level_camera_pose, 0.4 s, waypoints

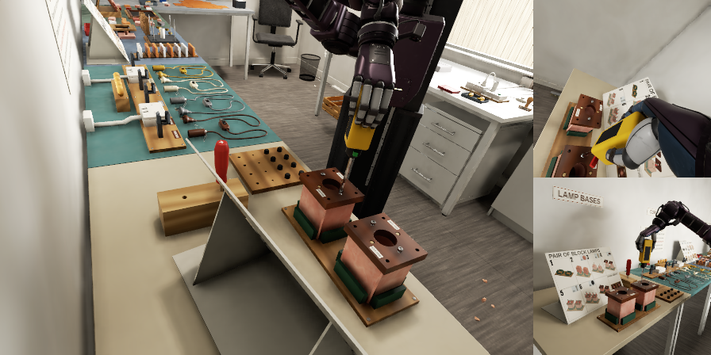R 206 215 525, -1 100 2, -8 2 -100, 36, tips 12 15 104, 17 64 105, 3 64 105, -11 64 102, -23 60 92. Base. Camera 519, 6 57 82, 99 -10 0
R551554381499600502492502400036t500500500i500500500m500500500r500500500l500500500 B500500500

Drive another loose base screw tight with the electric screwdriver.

R551555381499600502492502400021t501530491i500485497m500490498r501495499
